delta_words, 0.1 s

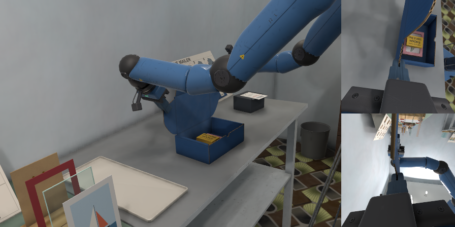R 139 270 1211, -68 0 -73, 70 26 -66, 2. L -41 341 1032, 42 79 45, 73 0 -68, 2. Base. Camera 535, -3 33 94, 100 8 0

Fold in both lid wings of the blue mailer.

R right 11 down 8 near 10 tipaway 15 tipleft 16 close 2 L right 0 close 2 B500500500
